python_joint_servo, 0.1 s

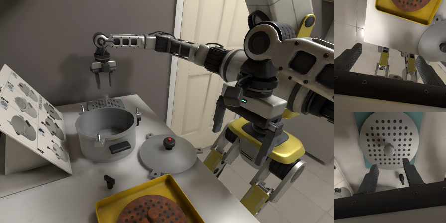R joints 105 75 -105 67 -86 91 -102, 422 -568 144, 0 1 -100, -100 -6 0, 50. L joints 105 42 -77 123 -68 102 -95, 320 130 254, 0 0 -100, 0 -100 0, 110. Torso joints 324. Base. Camera 638 317 501, -49 -72 -49, -85 52 7
right.servo_j([1.836, 1.317, -1.838, 1.171, -1.502, 1.592, -1.786])
right.gripper.move(0.050)
left.servo_j([1.837, 0.732, -1.350, 2.144, -1.181, 1.788, -1.665])
left.gripper.move(0.110)
torso.move(0.324)
base.move(0.000, 0.000, 0.000)

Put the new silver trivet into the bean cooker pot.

right.servo_j([1.791, 1.316, -1.846, 1.132, -1.496, 1.541, -1.825])
